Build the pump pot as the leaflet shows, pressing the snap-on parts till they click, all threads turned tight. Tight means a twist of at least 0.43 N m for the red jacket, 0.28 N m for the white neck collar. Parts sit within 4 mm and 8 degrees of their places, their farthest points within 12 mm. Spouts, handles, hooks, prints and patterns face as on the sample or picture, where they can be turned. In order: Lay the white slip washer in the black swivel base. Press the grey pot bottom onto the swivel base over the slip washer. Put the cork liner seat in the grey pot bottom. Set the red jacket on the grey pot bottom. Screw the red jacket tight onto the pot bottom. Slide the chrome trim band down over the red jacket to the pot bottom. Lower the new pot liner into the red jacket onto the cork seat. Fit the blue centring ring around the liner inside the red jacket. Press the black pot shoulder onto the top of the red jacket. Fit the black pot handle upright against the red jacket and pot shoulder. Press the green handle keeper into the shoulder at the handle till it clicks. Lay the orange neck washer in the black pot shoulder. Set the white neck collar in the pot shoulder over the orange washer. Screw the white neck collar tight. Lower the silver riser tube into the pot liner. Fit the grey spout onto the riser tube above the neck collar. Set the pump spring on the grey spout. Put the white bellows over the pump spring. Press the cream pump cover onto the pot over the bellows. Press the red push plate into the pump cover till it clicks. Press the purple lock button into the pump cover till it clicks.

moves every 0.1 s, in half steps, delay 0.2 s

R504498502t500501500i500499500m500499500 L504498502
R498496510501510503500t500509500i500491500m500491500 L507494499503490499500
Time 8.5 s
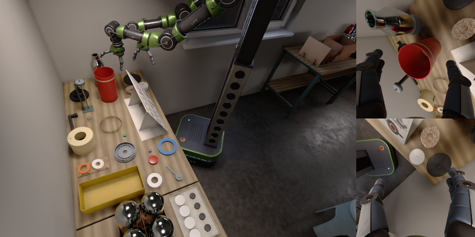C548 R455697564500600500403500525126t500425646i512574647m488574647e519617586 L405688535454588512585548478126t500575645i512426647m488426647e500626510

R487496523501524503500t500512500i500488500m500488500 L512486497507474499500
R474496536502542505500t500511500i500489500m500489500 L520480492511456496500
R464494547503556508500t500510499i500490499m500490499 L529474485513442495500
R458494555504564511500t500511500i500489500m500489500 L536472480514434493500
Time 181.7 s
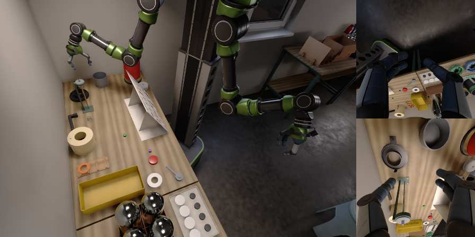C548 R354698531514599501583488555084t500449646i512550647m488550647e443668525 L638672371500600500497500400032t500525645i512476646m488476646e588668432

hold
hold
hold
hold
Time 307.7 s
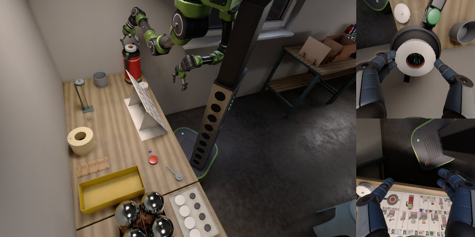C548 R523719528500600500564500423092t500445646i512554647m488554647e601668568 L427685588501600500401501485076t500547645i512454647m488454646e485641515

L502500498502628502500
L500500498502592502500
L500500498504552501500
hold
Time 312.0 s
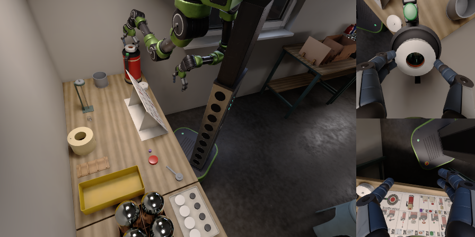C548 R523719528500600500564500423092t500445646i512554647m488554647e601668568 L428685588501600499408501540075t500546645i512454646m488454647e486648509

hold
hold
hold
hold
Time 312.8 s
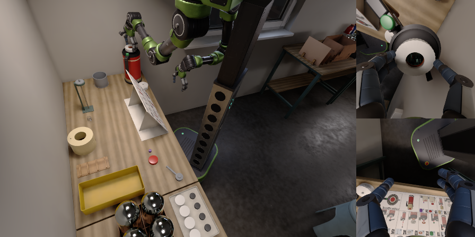C548 R523719528500600500564500423092t500445646i512554647m488554647e601668568 L428685588500600499432500573076t500546645i512453647m488453647e485650505

L503498496502458500500t500503500i500496500m500496500
L501502496502418500500t500506500i500495500m500495500
L500502498500388500500t500504500i500497500m500497500
L498500498500374500500t500503500
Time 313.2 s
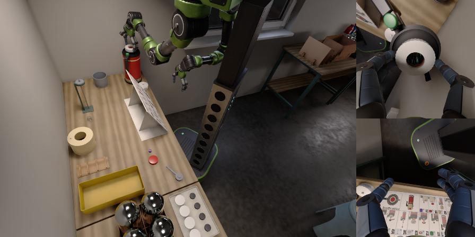C548 R522719528500600500564500423092t500445646i512554647m488554647e601668568 L428685588500600500424500564083t500550645i512450647m488450647e486650505

L500498500500368502500t500501500
L498498498502366502500
L500496498500368502500
L501496496500368502500
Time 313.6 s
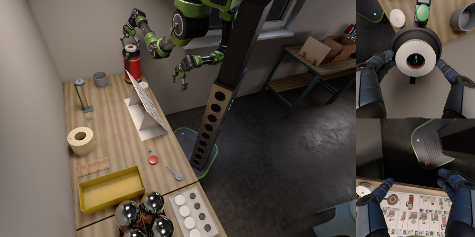C548 R523719528500600500564500423092t500445646i512554647m488554647e601668568 L428686588501600500400501500088t500553645i512448647m488448647e486645512

L501496496500374502500
L501496496500380502500
L499496494500408502500
hold
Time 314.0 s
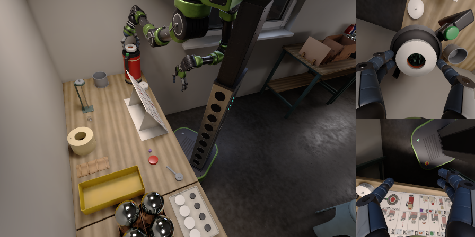C548 R523719528500600500564500423092t500445646i512554647m488554647e601668568 L428686588500600501426501433088t500553645i512448647m488448647e482631522

L501496494500476500500
hold
hold
L501498496500500500500
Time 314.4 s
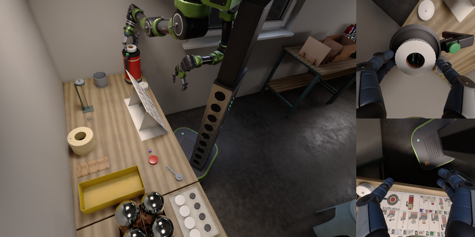C548 R523719528500600500564500423092t500445646i512554647m488554647e601668568 L427685588499600500451500413088t500553645i512448647m488448647e478619528

L501498496
Lt500494500i500505500m500505500
hold
L503496496t500494500i500505500
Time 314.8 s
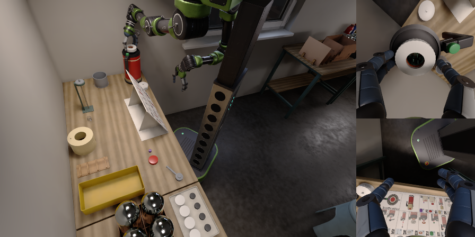C548 R523719528500600500564500423092t500445646i512554647m488554647e601668568 L428685588500600500452500412088t500553645i512448647m488448647e478618528

L503498496t500494500i500505500m500505500
L503500496500512500500t500499500i500505500m500505500
L501500496500546500500t500498500i500501500m500501500
L501502496500582500500t500493500i500504500m500504500
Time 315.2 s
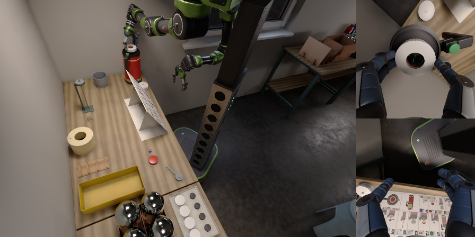C548 R523719528500600500564500423092t500445646i512554647m488554647e601668568 L428685588500600500451500413078t500548645i512452647m488453647e478618528

L501502494500610500500t500487500i500508500m500507500
L501502494500624500500t500483499i500510500m500510500
L501500494500632502500t500485499i500510500
L501502496500634502500t500484499i500511500m500511500
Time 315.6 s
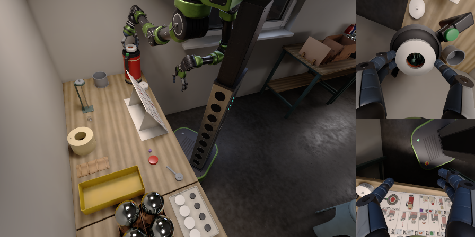C548 R523719528500600500564500423092t500445646i512554647m488554647e601668568 L428685588501600500419501442076t500547645i512453647m488454647e482630523

L501502496500634502500
L501502496500634502500
L501502494502634502500
L501502496502628500500
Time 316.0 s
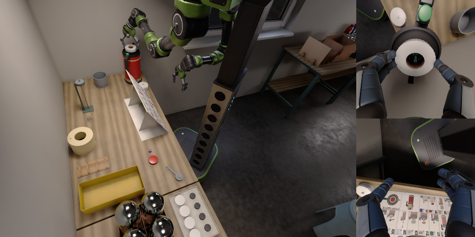C548 R523719528500600500564500423092t500445646i512554647m488554647e601668568 L428685588501600500400501503075t500546645i512454647m488454647e486644513

L499500496502592500500
L498500498502552500500
hold
hold
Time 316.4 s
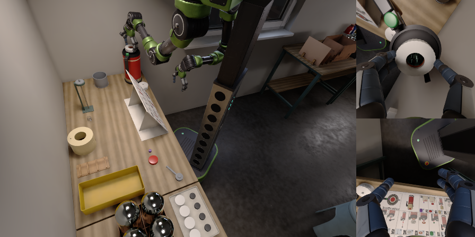C548 R523719528500600500564500423092t500445646i512554647m488554647e601668568 L428685588500600499426501567075t500546645i512454647m488454647e486650506

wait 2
Lt500493500i500506500m500506500
L501498496t500500501i500500501m500500501
L501498496500500502500t500502500i500498500m500498500
L501498496500494502500t500502500i500497500m500497500
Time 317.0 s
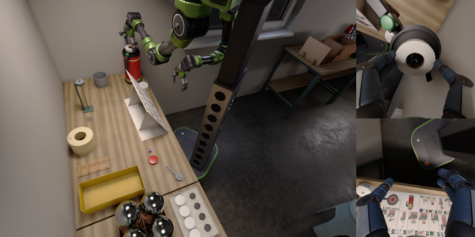C548 R523719528500600500564500423092t500445646i512554647m488554647e601668568 L428685588500600500432500573076t500546645i512453647m488453647e485650505

L501502496500458500500t500503500i500496500m500496500
L500502498500418500500t500506500m500495500
L500502498502386500500m500498500
L500500498502374502500
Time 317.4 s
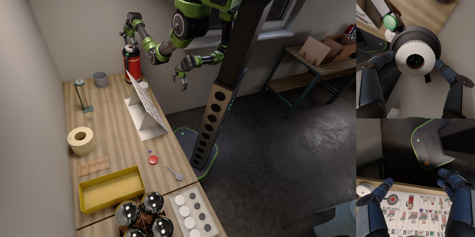C548 R523719528500600500564500423092t500445646i512554647m488554647e601668568 L427686587500600499424501565083t500550645i512450647m488450647e486650505

L500498500502368502500t500501500
L498498498500368502500t500499500i500499499
L498496498500366502500t500499500
L500496498500368502500
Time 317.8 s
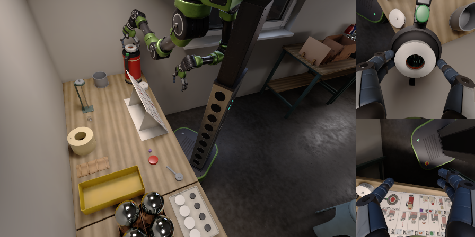C548 R523719528500600500564500423092t500445646i512554647m488554647e601668568 L428686587501600500400501500088t500554645i512449647m488448647e486645511

L500496498500372502500
L501496496500380502500
L499496494500408502500
hold
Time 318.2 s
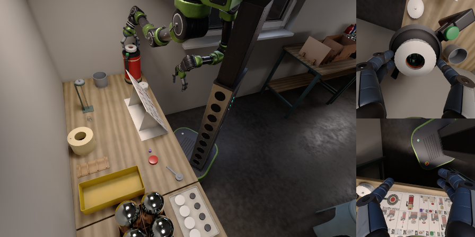C548 R523719528500600500564500423092t500445646i512554647m488554647e601668568 L428686588500600501426501432088t500553645i512448646m488448647e482631522

hold
L503496494500494500500
hold
hold
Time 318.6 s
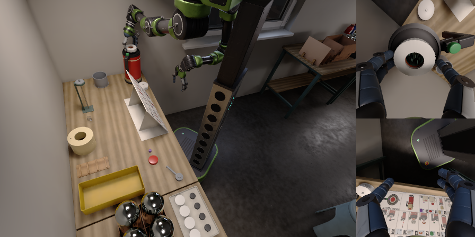C548 R523719528500600500564500423092t500445646i512554647m488554647e601668568 L427686588499600500451500413088t500553645i512448646m488448647e478619528

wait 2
Lt500498500i500502500
L501496496t500495500i500506500m500504499
Lt500495500
L501498496500506500500t500495500i500506500m500504500
L500502498500538500500t500495500i500500501m500500501
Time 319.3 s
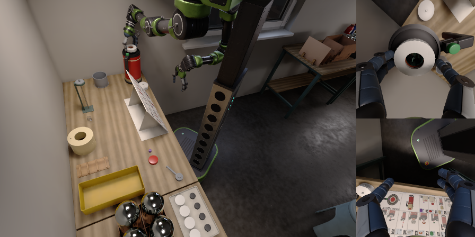C548 R523719528500600500564500423092t500445646i512554647m488554647e601668568 L427686587500600500451500413085t500552645i512449646m488449647e478619528

L500502498500574500500t500495500m500500501
L501502496500606500500t500498500i500503500m500502500
L501500496500622500500t500493500i500507500m500507500
L501500496500630500500t500487499i500512499m500511499
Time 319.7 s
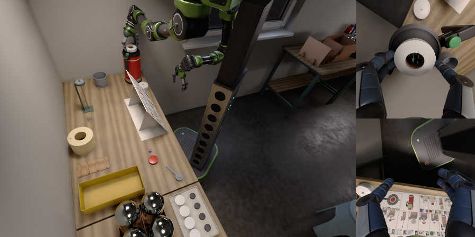C548 R523719528500600500564500423092t500445646i512554647m488554647e601668568 L427686588500600500432500427080t500547645i512450647m488450647e480624525

L501500496500634502500t500485499i500512500m500512500
L501500496500634502500t500485499
L501500496502634502500
L501500496502634500500
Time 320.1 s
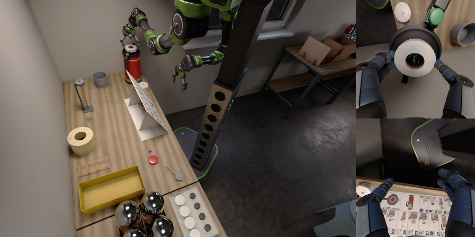C548 R523719528500600500564500423092t500445646i512554647m488554647e601668568 L427686588501600500400501491077t500547645i512452647m488452647e485640516

L500500498502632500500m500511499
L498500498502600502500
hold
L498500498502524500500
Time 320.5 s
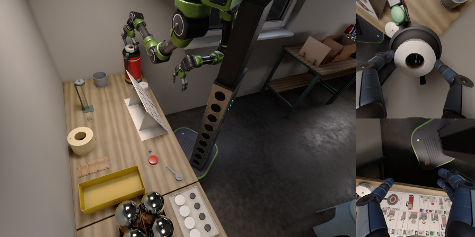C548 R523719528500600500564500423092t500445646i512554647m488554647e601668568 L428686588500600499420501560077t500546645i512452647m488452647e486649507

hold
hold
hold
L499498496t500491500i500507500m500507500
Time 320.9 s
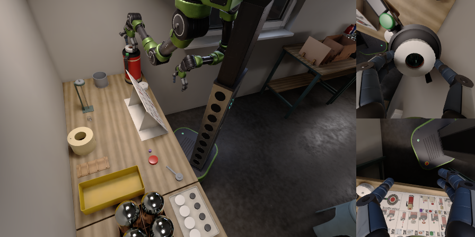C548 R523719528500600500564500423092t500445646i512554647m488554647e601668568 L428686588500600500432500573077t500546645i512452647m488452646e486650505

L501498496t500499500i500501500m500501500
L501498496500500502500t500501500i500499500m500499500
L501498496500492500500t500503500i500498500m500498500
L499498496500458500500t500504500i500497500m500497500
L499498496502418498500t500504500i500496500m500496500
L500496498502388500500i500498500
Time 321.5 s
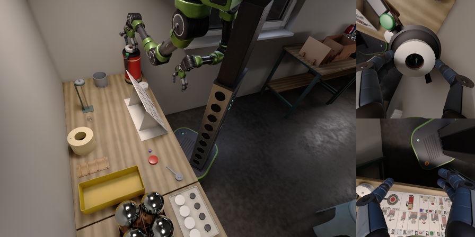C548 R523719528500600500564500423092t500445646i512554647m488554647e601668568 L428686588499600499430500571081t500549645i512450647m488450646e486651505

L500496498502374500500t500503500m500499500
L500496498500368502500m500501500
L498498498500366502500
L498496498500366502500
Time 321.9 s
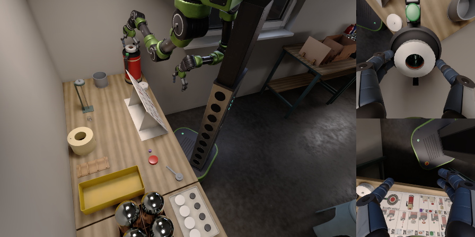C548 R523719528500600500564500423092t500445646i512554647m488554647e601668568 L428686588501600500402501519088t500552645i512448647m488447646e487647509

L500496498500368502500
L501496496500374502500
L501496496500380502500
L499496494498408502500
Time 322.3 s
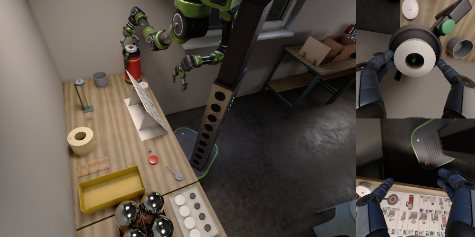C548 R523719528500600500564500423092t500445646i512554647m488554647e601668568 L428686588501600501416501446088t500553645i512448647m488448646e484636519

hold
hold
L503498494500494500500
hold
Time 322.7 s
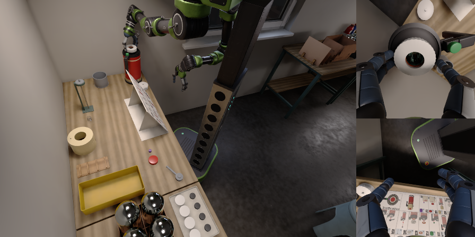C548 R523719528500600500564500423092t500445646i512554647m488554647e601668568 L427686588500600500450499413088t500553645i512448647m488448646e478619528

hold
Lt500494500i500505500m500505500
hold
Lt500494500m500505500
Lt500494500i500499500m500501500
